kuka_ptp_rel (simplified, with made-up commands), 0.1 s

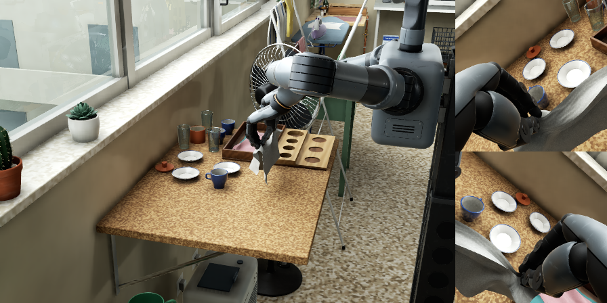R joints 42 57 -54 144 33 -91 79, 452 -68 170, -1 5 -100, 100 9 0, 0, tips 15 41 124, 24 52 125, 6 52 125, -13 48 121. L joints 94 77 -90 132 -118 62 -97, 448 96 170, -1 -5 -100, -100 6 0, 0, tips 17 -45 120, 24 -57 124, 6 -55 124, -13 -52 121. Torso joints 737. Base. Camera 91 1618 794, 27 -88 -39, -96 -29 0

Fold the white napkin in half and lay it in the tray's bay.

R: PTP_REL {A1 -0.37, A2 -0.18, A3 0.70, A4 -0.06, A5 0.50, A6 -0.15, A7 -0.37}
L: PTP_REL {A1 0.08, A2 0.05, A3 0.04, A4 0.12, A5 -0.18, A6 0.11, A7 0.10}
